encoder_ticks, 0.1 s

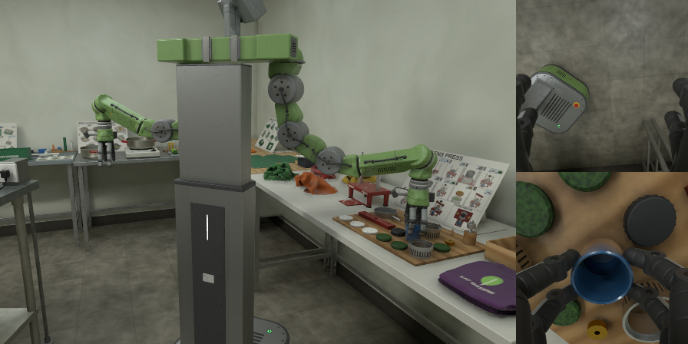R joints 90 11 35 56 134 129 34, 83 -683 55, 0 0 -100, 99 17 0, 39, tips 18 -28 146, 18 28 146, -18 27 146, -18 -28 146. L joints 100 -12 85 43 113 157 -131, 4 617 202, 0 0 -100, 81 59 0, 126, tips 18 74 147, 18 -74 147, -18 -74 147, -18 74 147. Torso joints 744. Base. Camera -1288 -648 530, 90 37 -22, 38 -92 1
3068,2179,2446,2687,3571,3513,2438,39,18,-28,146,18,28,146,-18,27,146,-18,-28,146,3189,1911,3021,2532,3329,3829,554,126,18,74,147,18,-74,147,-18,-74,147,-18,74,147,744,0,0,2048

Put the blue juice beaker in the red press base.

3068,2174,2458,2689,3561,3528,2428,24,18,-17,144,18,11,142,-18,12,142,-18,-12,142,3189,1912,3020,2532,3329,3828,554,126,18,74,147,18,-74,147,-18,-74,147,-18,74,147,744,0,0,2048
